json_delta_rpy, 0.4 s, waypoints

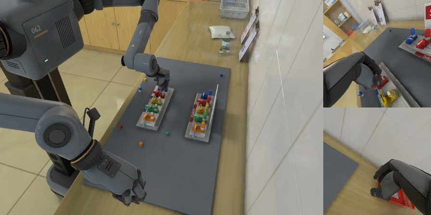R 611 -353 250, 1 1 -100, 100 3 1, 28, tips 17 24 123, 25 68 125, 6 69 124, -13 40 67. L 459 214 98, 1 2 -100, -4 -100 -2, 7, tips 17 -35 123, 25 -59 124, 6 -57 125, -13 -42 57. Base. Camera 786 -545 755, -29 66 -69, 92 40 0

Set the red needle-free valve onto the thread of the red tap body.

{"right": {"position": {"x": 0.4, "y": 0.6, "z": 0.3}, "thumb": {"thumb_x": -0.1, "thumb_y": 0.0, "thumb_z": 0.0}, "index": {"index_x": -0.1, "index_y": 0.1, "index_z": 0.0}, "middle": {"middle_x": 0.0, "middle_y": 0.1, "middle_z": 0.0}, "ring": {"ring_x": -0.2, "ring_y": -0.4, "ring_z": -0.2}}, "left": {"position": {"x": -1.3, "y": 5.4, "z": -2.4}, "rotation": {"roll": 0.0, "pitch": 0.0, "yaw": 7.2}, "grip": 0.00, "thumb": {"thumb_x": 0.3, "thumb_y": -9.0, "thumb_z": -3.0}, "index": {"index_x": 0.1, "index_y": 4.3, "index_z": -1.4}, "middle": {"middle_x": 0.0, "middle_y": 5.6, "middle_z": -2.6}, "ring": {"ring_x": 0.2, "ring_y": 0.8, "ring_z": 0.6}}}
